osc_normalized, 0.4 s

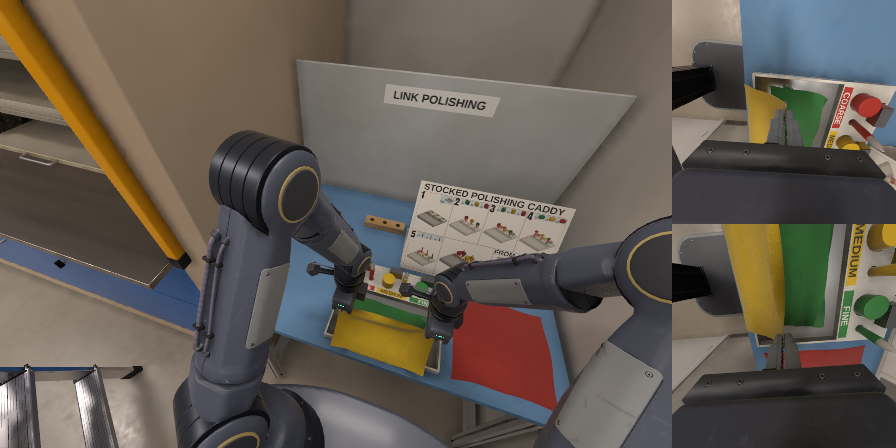R 383 -107 106, 0 0 -100, 100 1 0, 2. L 381 108 106, 0 0 -100, 100 1 0, 3. Base. Camera 49 26 785, 65 22 -73, 32 -95 0

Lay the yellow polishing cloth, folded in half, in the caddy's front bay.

[0.134, -0.003, -0.099, 0.000, 0.000, 0.000, 1.00, 0.135, -0.001, -0.099, 0.000, 0.000, 0.000, 0.89, 0.000, 0.000, 0.000]
